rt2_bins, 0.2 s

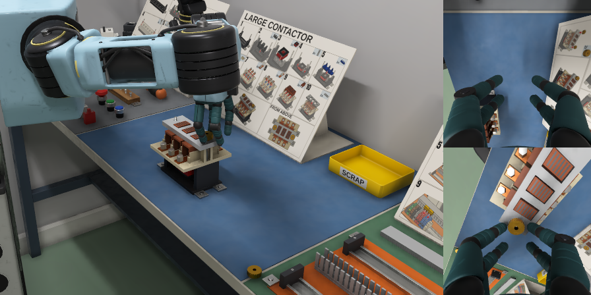R 377 -156 142, 6 -5 -100, 63 77 0, 31, tips 19 -23 131, 19 23 131, -19 23 131, -19 -23 131. L 413 132 161, 0 0 -100, 96 28 0, 45, tips 19 31 131, 19 -30 131, -19 -30 131, -19 30 131. Base. Camera 9 -1178 681, 31 83 -47, 94 -34 3

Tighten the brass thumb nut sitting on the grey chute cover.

0 128 128 128 128 128 133 186 128 128 128 128 128 128 128 128 128 128 128 128 128 128 128 128 128 128 154 128 128 128 128 128 128 128 128 128 128 128 128 128 128 128
